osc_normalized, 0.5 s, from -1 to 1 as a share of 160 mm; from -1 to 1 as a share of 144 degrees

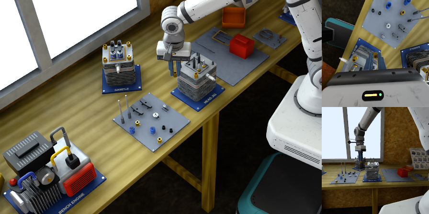R 503 256 159, 0 0 -100, 90 43 0, 12. Base. Camera -150 1203 1247, 41 -53 -74, -83 -56 -6

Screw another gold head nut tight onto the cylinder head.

[-0.016, -0.572, 0.444, -0.001, -0.001, 0.248, 0.87, 0.000, 0.000, 0.000]
